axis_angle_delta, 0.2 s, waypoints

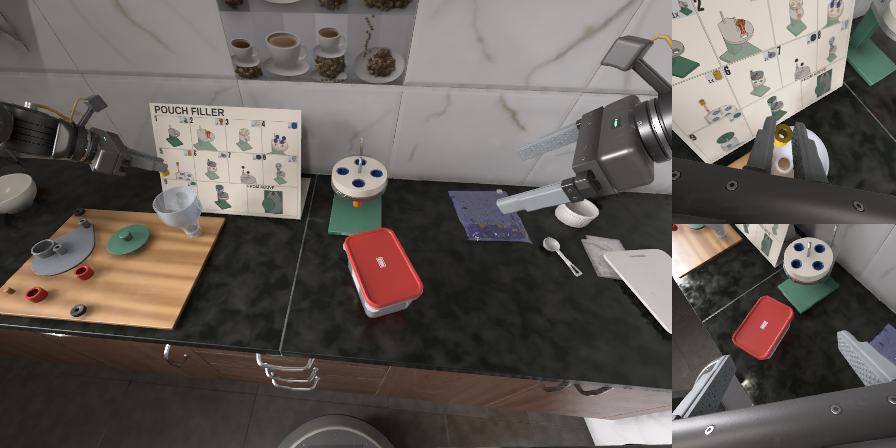R 427 -260 368, 41 49 -77, 83 -55 9, 110. L 663 404 221, 47 -55 -69, -76 -65 0, 18. Base. Camera 128 -1 610, 66 -1 -75, -1 -100 0

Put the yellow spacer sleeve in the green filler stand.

right position: 0.0 0.0 0.0
left position: 1.2 -5.8 1.6; rotation: -0.05 -0.04 -1.00 1.3; gripper: 0.0
base: 0.0 0.0 0.0
